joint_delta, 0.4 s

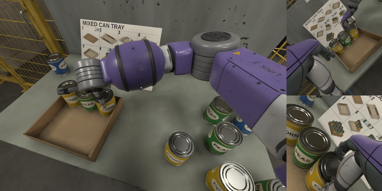R joints 103 14 -96 101 43 -85 93, 502 60 954, 0 0 -100, 100 -2 0, 75, tips 15 3 124, 24 93 126, 6 93 125, -10 43 56. L joints 145 103 -93 105 -66 91 144, 333 440 1158, 0 0 -100, -71 70 0, 96, tips 15 10 124, 24 -104 125, 6 -105 126, -10 -40 66. Torso joints 467. Base. Head -14 50. Camera 144 -19 1350, 62 -16 -77, -24 -97 0

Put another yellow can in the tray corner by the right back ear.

R512504513510516486494506t500497500i500503500m500503500r500499501 L500500500500500500500500t500500500i499500500r500500499 B500500500 E500500
